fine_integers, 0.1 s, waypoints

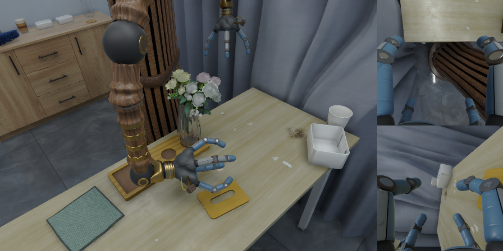R 296 -509 130, 90 42 -10, -31 47 -83, 107, tips 0 -67 178, 60 0 178, 0 60 178, -61 0 178. L 224 188 223, 6 -28 -96, 11 -95 29, 195, tips 0 110 179, 110 0 179, 0 -110 179, -110 0 179. Base. Camera 351 -1127 806, -21 75 -63, 97 22 -6
29629,-50869,12953,-11011,12794,-4106,10734,0,-6716,17838,5973,-8,17795,5,5978,17822,-6067,25,17829,22396,18841,22327,28445,1633,670,19540,0,10975,17883,10982,1,17879,-1,-10979,17881,-10983,1,17879,0,0,0

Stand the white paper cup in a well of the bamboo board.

32538,-52393,13246,-10274,13283,-5296,11150,0,-6510,17864,6448,-8,17882,5,6521,17906,-6481,25,17917,22419,18821,22333,28581,1584,650,19540,0,10975,17883,10983,1,17879,-1,-10980,17881,-10983,1,17879,-45,11,-3
